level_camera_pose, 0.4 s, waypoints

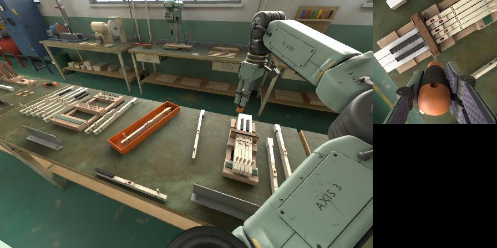R 235 292 493, 0 100 0, -76 0 -65, 31. Base. Camera 538, 0 66 76, 100 0 0
R559573373500600500424500435031 B500500500

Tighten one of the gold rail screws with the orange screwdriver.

R558573373500600500509500400021
